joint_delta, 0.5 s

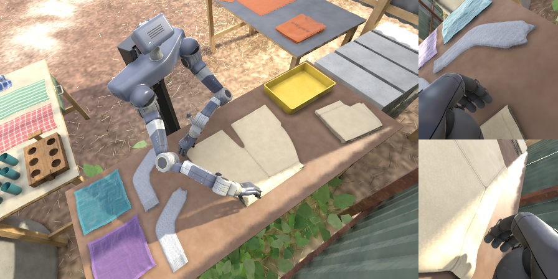R joints 35 69 -57 41 80 -60 -78, 709 -304 851, 34 -17 -93, 47 88 1, 56, tips 15 11 124, 21 82 126, 4 82 125, -12 82 122, -28 85 109. L joints -15 52 -62 85 68 -77 -35, 269 -206 847, 0 0 -100, 47 88 0, 56, tips 15 -12 124, 21 -83 126, 4 -82 125, -12 -83 121, -27 -85 109. Torso joints 520. Base. Camera 791 -654 1959, -33 43 -84, 86 50 -9

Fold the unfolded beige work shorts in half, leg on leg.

R495467529467526525439499t500500500i500500500m500500500r500500500l500501500 L499484487480485509485500t499501500i500500500m500500500r500500500 B500500500
